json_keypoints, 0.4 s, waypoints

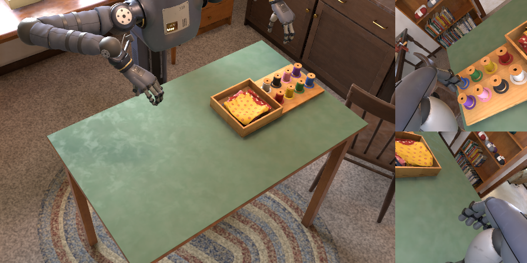R 394 -297 203, 7 5 -100, 81 57 9, 70, tips 15 4 124, 21 89 126, 4 89 125, -13 89 121, -27 90 109. L 371 344 203, 0 -1 -100, -99 -11 0, 80, tips 15 1 125, 24 -94 126, 6 -94 125, -10 -40 66, -22 -39 60. Base. Camera 1394 -838 1310, -52 40 -75, 57 82 4
{"right": {"points": [384.7, -302.4, 322.3, 357.0, -322.4, 198.7, 430.4, -270.6, 206.8], "thumb": [14.7, 4.1, 124.2], "index": [21.2, 89.2, 125.5], "middle": [3.7, 89.4, 125.0], "ring": [-12.9, 89.4, 121.4], "little": [-27.3, 89.9, 109.0]}, "left": {"points": [370.8, 344.2, 322.6, 321.6, 338.1, 202.6, 420.5, 349.0, 202.7], "thumb": [14.8, 0.5, 124.5], "index": [23.9, -94.0, 125.9], "middle": [6.0, -94.1, 125.2], "ring": [-10.1, -40.1, 66.1], "little": [-21.7, -38.7, 59.8]}, "base": [0.0, 0.0, 0.000]}

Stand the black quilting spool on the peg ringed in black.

{"done": true}
